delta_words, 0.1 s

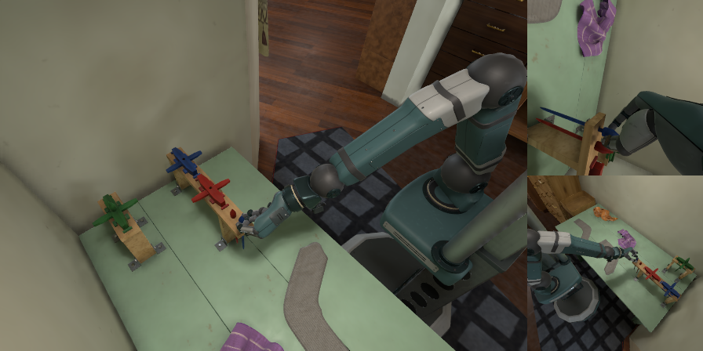R -52 658 377, -73 58 37, -46 0 -89, 4, tips 15 31 124, 16 57 126, 6 44 72. Base. Camera 854, 0 78 62, 100 0 0

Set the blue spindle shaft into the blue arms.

R up 41 away 1 close 4t501511497i502488496m500500497
